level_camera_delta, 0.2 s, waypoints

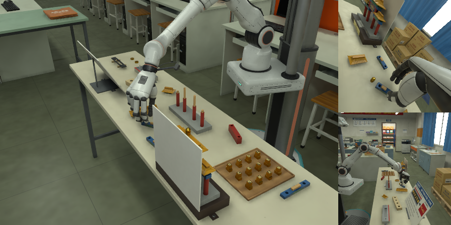R -113 724 1169, 0 100 0, -45 -1 -89, 34, tips 21 39 177, 34 94 178, 9 94 178, -14 57 94, -30 56 85. Base. Camera 781, -1 52 86, 100 2 0

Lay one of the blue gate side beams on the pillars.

R500508502501500500500t500501499i500500500r500500501l500500499 B500500500
